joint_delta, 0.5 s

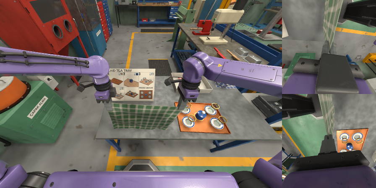R joints 136 53 57 119 91 109 -69, 381 -198 1142, -20 0 -98, 98 0 -20, 2. L joints 157 26 31 118 -7 -81 -26, 383 160 1131, -20 0 -98, -98 0 20, 6. Torso joints 829. Base. Head 0 50. Camera 127 0 1541, 64 0 -77, 0 -100 0

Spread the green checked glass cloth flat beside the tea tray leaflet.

R461579460660502455597503 L476518479648467587517494
